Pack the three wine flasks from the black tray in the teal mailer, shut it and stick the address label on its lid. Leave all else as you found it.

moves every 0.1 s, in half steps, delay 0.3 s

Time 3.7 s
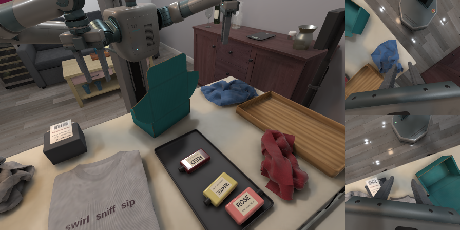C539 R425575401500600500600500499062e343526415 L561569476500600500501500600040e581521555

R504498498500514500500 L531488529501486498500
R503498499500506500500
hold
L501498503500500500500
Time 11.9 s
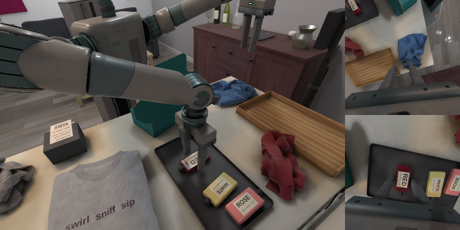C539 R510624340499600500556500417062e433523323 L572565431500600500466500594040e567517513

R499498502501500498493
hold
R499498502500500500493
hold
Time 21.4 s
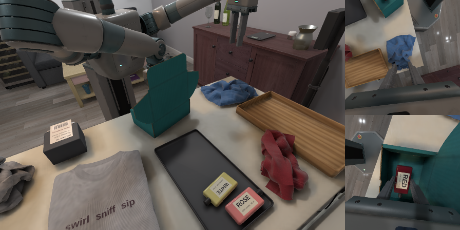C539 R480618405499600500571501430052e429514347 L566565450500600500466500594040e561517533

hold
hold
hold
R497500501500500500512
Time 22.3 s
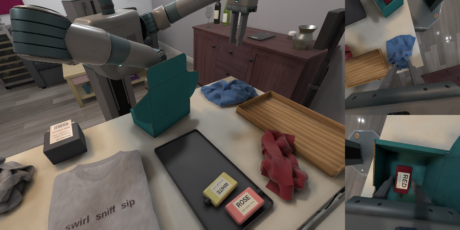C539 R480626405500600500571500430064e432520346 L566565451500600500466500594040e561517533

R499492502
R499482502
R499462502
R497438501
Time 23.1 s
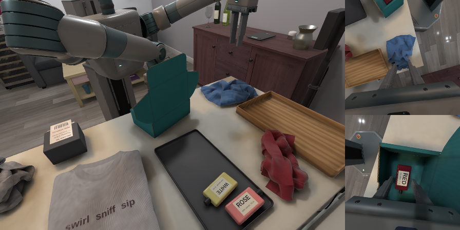C539 R480618405500600500571500430064e430517347 L566565450500600500466500594040e561517533

R432446460500502500500
R413470447e384502471
R397486438e367518467
R390494434e356530469 L497498501
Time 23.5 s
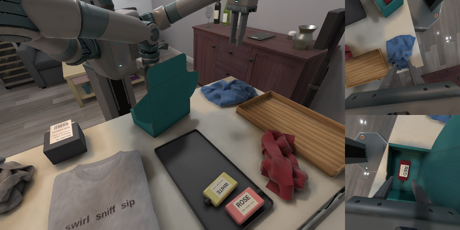C539 R475602402500600500571500430064e420508347 L566565451500600500466500594040e561517533

R393498430499502502500
R403500426
R423500418499502502500
R451500405499502502500e400554494
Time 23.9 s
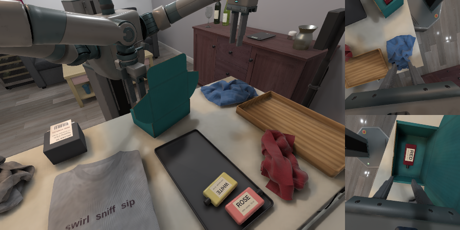C539 R458599391501600501571500429064e396510341 L566565450500600500466500594040e561517533

R482500395e433540498
R515500391499502502500e475524497
R544498392e511508495
R567498396497504501500
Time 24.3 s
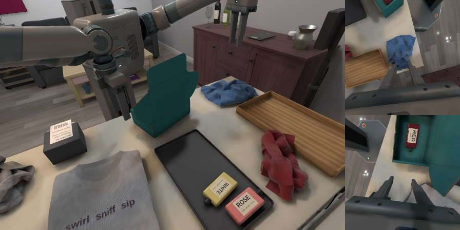C539 R445600376501600501570500428064e372520338 L565565450500600500466500594040e561517533

R582498403
R593498408
R600498416e594484495
R607498423498502499500e603482499
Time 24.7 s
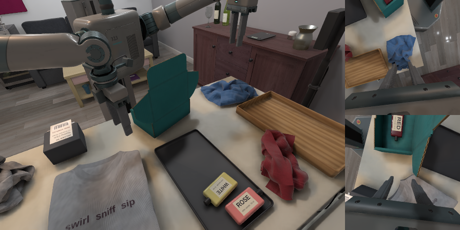C539 R453600357500600501569501427064e370523337 L566565450500600500466500594040e561517533

R613498432
R617498440497502498500
R621498445497502498500
R622498446
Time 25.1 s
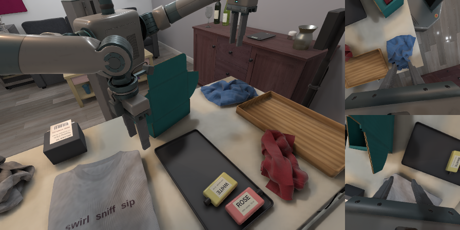C539 R470600342500600501568501426064e384521336 L566565450500600500466500594040e561517533

R624498447498502499500e633508522
R624500447e638512530
R623498449497502498500
R621500448497502498500
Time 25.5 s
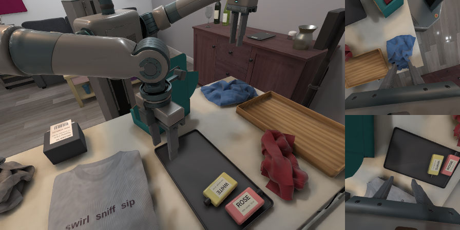C539 R491599332500600501567501426064e404521338 L566565450500600500466500594040e561517533

R615506450497502498500
R606520456
R583536468497502498500
R561548479
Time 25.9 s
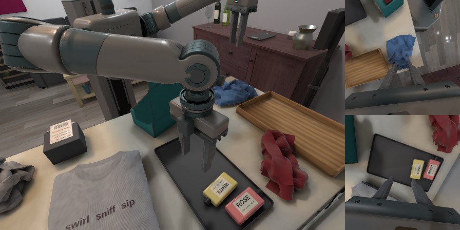C539 R512599322499600501566501425064e427524343 L566565450500600500466500594040e561517533

R535550488
R518546495
R506532499498502499500
hold
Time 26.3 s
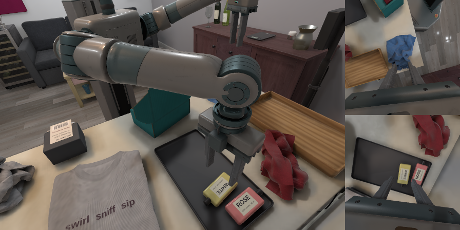C539 R526606316500600501565501424064e447533351 L566565450500600500466500594040e561517533

hold
hold
hold
R495508504
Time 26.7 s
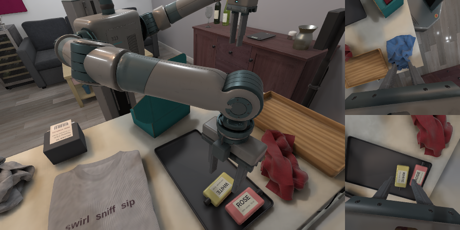C539 R528611315500600500564500424064e451537353 L566565450500600500466500594040e561517533

R493520503
R488538504
R488550504
R488554504
R492548502
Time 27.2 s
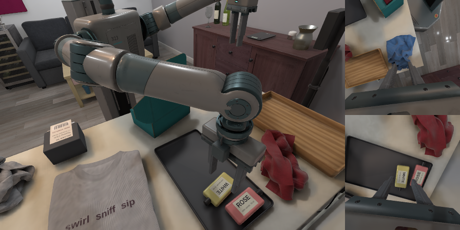C539 R527613315500600500564500423064e450538352 L566565450500600500466500594040e561517533

R494536501
R498522503
R498510503
R498502503
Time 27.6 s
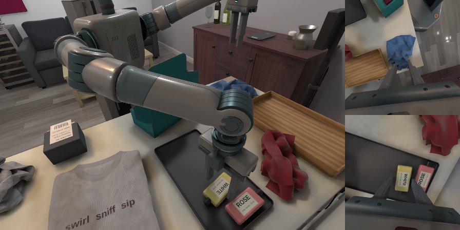C539 R526622316500600500564500423064e448542350 L566565450500600500466500594040e561517533

hold
hold
hold
hold
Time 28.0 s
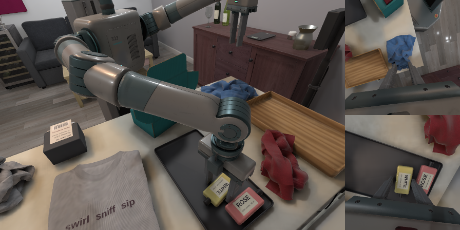C539 R526625316500600500564500423064e448544350 L566565450500600500466500594040e561517533

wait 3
R498496503500500500493
R499496502
hold
R498498499500500500493
R498498499
R498498499500500500493
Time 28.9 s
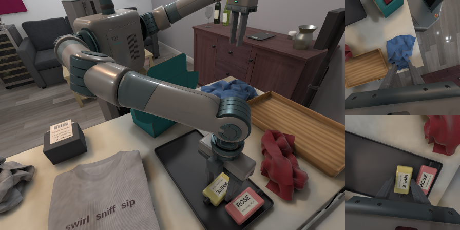C539 R526625316500600500564500424057e448544350 L566565450500600500466500594040e561517533

R497490501
R498476503
R495452507498500499504
R491428513
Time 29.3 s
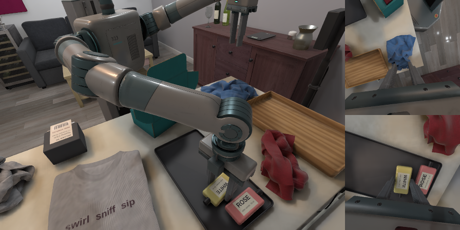C539 R526625315500600500564500424052e449544350 L566565450500600500466500594040e561517533

R482408519e483442496
R471400528502498501500e472436495
R450410531e447434485
R429430536502498501500
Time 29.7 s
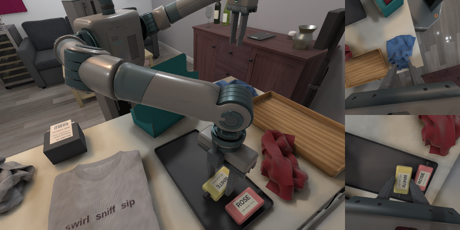C539 R526617316501600500564499423052e447540350 L566565450500600500466500594040e561517533

R402458536
R384478537502498501500
R373492536
R370496536502498501500
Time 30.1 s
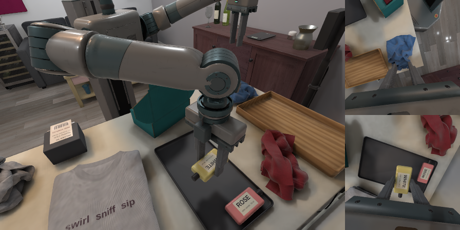C539 R517602322500600499565499424052e437527346 L566565450500600500466500594040e561517533

R369498538502498501500e376490475
R369500538502498501500e374494481
R367500537502498501500
R368500540502498501500
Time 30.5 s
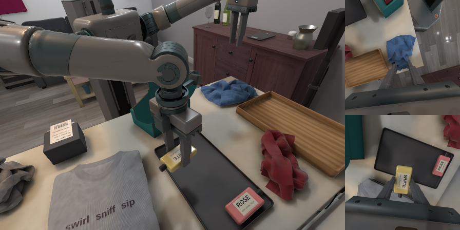C539 R495600328501600499566499425052e413522339 L566565450500600500466500594040e561517533

R372500545
R378498554502498501500e388518503
R386498567501498503500e398518507
R394498580e408520509
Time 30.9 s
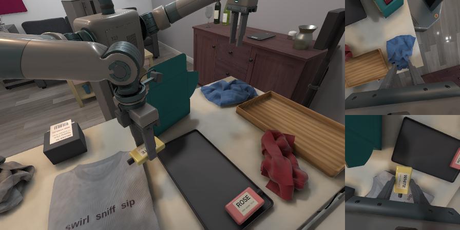C539 R472601334501600499567499426052e389522336 L566565450500600500466500594040e561517533

R403498591501498503500e423522510
R416498597502498501500e437518510
R436498606
R459498615502498501500
